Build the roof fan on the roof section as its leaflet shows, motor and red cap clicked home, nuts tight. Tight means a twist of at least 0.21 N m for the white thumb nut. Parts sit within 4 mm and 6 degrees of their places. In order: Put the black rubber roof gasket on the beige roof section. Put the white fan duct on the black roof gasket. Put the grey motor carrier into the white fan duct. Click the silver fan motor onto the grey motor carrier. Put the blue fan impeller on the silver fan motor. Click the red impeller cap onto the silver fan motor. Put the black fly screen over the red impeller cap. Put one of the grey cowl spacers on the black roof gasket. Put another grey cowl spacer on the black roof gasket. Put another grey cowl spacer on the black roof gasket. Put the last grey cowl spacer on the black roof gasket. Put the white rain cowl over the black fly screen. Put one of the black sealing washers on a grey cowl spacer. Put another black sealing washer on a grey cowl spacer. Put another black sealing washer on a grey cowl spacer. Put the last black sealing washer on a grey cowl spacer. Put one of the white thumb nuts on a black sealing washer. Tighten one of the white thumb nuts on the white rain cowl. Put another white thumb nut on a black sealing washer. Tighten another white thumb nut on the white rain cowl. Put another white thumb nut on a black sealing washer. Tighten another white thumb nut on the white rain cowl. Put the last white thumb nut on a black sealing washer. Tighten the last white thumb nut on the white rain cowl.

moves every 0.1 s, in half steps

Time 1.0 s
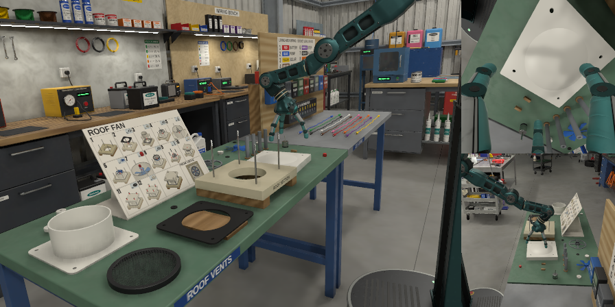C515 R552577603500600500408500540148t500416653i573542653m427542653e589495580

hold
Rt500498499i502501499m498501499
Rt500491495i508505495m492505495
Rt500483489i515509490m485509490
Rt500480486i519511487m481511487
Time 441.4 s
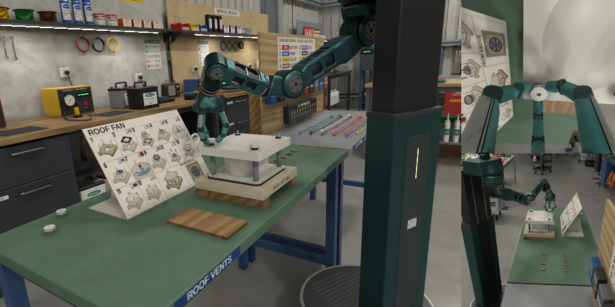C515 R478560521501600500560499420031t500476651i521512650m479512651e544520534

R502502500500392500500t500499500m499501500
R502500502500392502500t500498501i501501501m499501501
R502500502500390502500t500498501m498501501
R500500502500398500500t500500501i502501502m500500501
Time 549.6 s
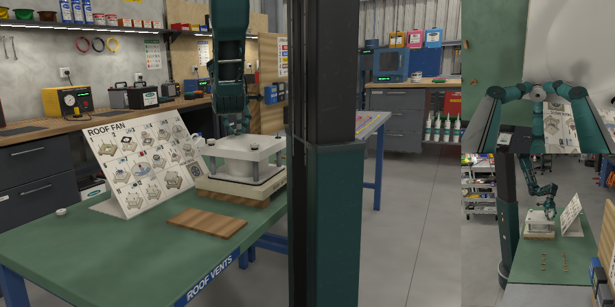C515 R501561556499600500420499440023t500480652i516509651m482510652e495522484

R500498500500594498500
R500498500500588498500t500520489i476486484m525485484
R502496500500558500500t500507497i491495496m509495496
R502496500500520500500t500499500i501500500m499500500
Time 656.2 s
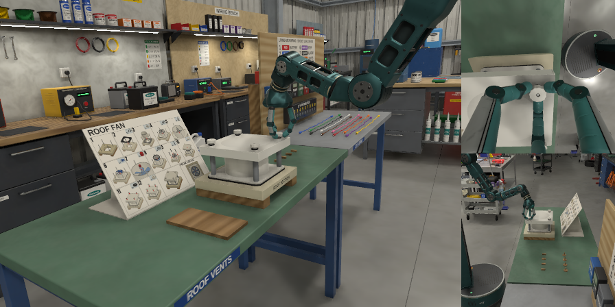C515 R535561534500600500534500406023t500480651i517510651m482510651e588522474

R500498500500574500500i469482478
R500498500500574500500m532482477
R500498500500574500500
R500498500500576500500
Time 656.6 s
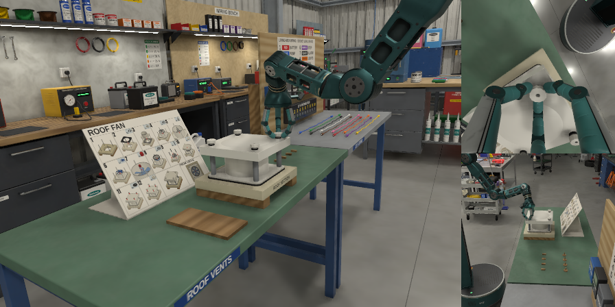C515 R536561534500600500481500402023t500480651i515509650m481511651e582519475

R496498501500578500500i471484479
R498500502500578498500
R498500502500576498500
R498500502500576500500
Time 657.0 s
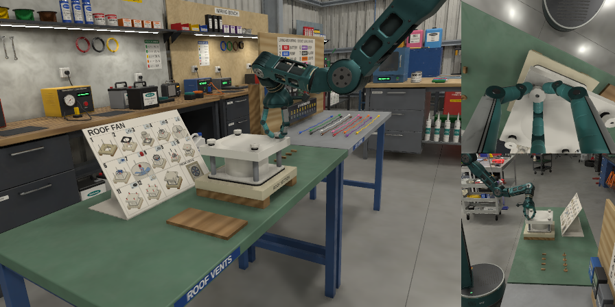C515 R535561533500600500432500427022t500480651i515509650m481511651e574512479

R499498506500572500500
R501500504498546500500
hold
hold
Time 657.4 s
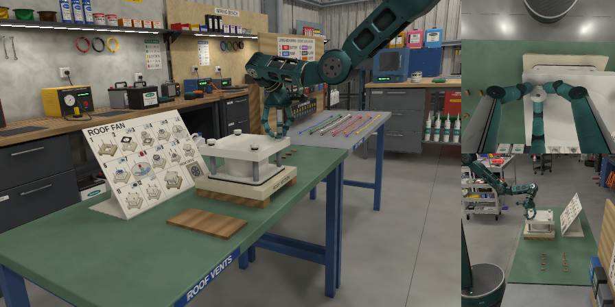C515 R535561534501600500412501453022t500481651i516509651m482510651e571507483

R500500500500500500500
hold
hold
Ri470484479m532481476
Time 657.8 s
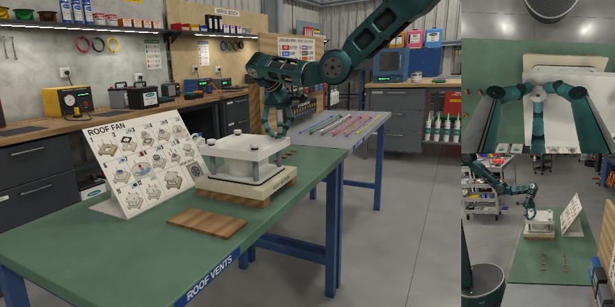C515 R535561533501600500412501452022t500481651i516509651m482510651e571507483

R500500500500500500500i470484479
Ri470484479
Ri470484479
Ri470484479
Rt500524487i471485480m531482478
Rt500512494i485492492m516490491
Rt500499500i499500500m501500500
Ri501500500m499500500
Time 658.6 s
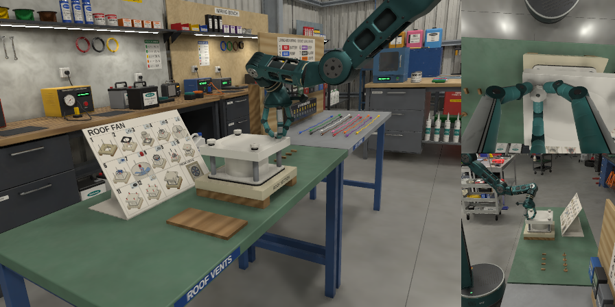C515 R535561533500600500413501451024t500480651i517510651m481511652e571507483

Rt500499500i501501500m499501500
Rt500499500i501501500m499501500
Rt500497500i502501500m498501500
Rt500493500i506503500m495503500
